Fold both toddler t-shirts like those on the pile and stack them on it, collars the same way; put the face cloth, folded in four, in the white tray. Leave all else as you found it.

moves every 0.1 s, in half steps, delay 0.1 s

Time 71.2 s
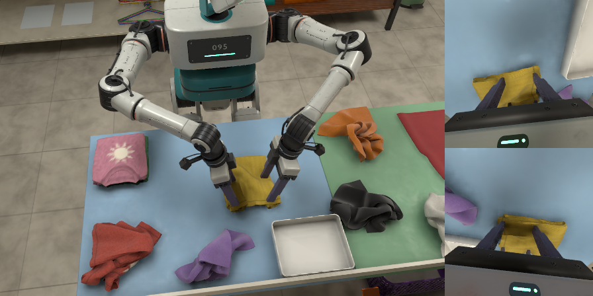C553 R507777412528596497490506599087e424710453 L533778415474596490515494401087e593697481

R501502496500500500513 L501506497500500500513
R501502496 L501506497
L501506497
hold
L502504499497500499500
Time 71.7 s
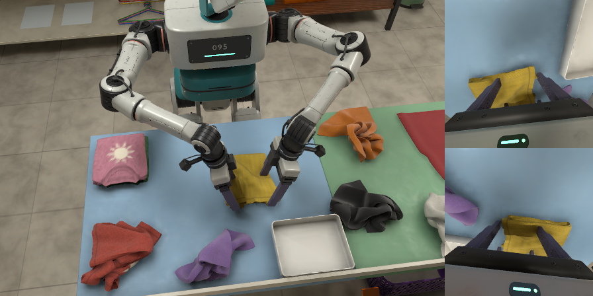C553 R507777411528596497490506599102e425710453 L533777414474596491514495401102e592697481

hold
hold
R499488496496496499500 L501490497497504499500
R497470497496494499500 L503472497497506497500
R494452500494492502500 L504454494495508498500
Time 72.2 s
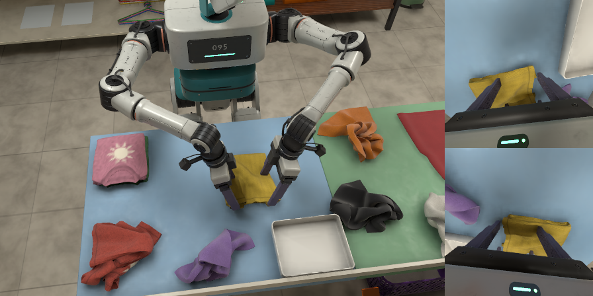C553 R507775411528596497488507599102e424710453 L533776414474596491513494401102e592697481

R489446504494488502494 L505444492495512498494
R482456509491480503500 L509454488494520494500
R475472513489476504487 L509470488495526491487
R464480519487474505500 L509482488494528489500
R457484528485474505480 L510486488494528489490
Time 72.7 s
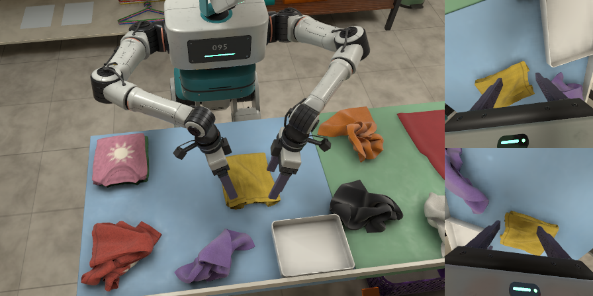C553 R502764413526596493472515595102e420704454 L535765412478597490495489401089e591693482

R451486535485472505500 L510486488494530489500
R446488539486472507473 L512488485494530489493
R445490541488472507500 L510490486493530488500
R447492543488472507493 L510492488493530488492
R453494541488472507500 L510494488493528488500e489494498
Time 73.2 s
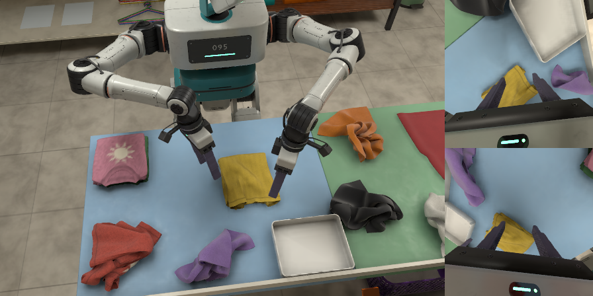C553 R488761423524596485447526581068e404702460 L538761408485598489465485407067e587693480

R458496537485472505492 L509496490494528489493e489492498
R467498531485472505500 L506496494494530489500
R477498525488474507500 L503498497494530489500
R492500518490474508500e489492510 L497500497496530489500
R500500513490472508495 L491500499500530487495
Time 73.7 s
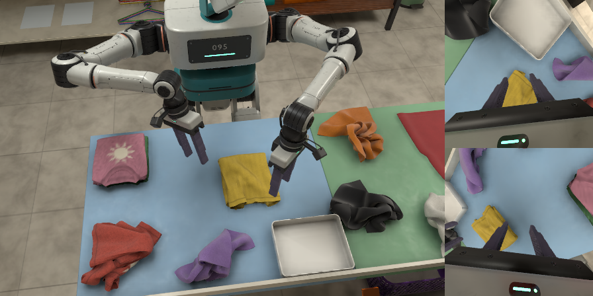C553 R479760432524595478427532560060e391702467 L540760406492599487439485422060e584692479

R506502511491472510500 L481502501502530489500
R512502510491472510500 L475502503502530489500
R519504510489472510500 L467504502502528489500
R521504511488472509496 L456504503504530488496
R523506511490472508500 L450506503504530488500
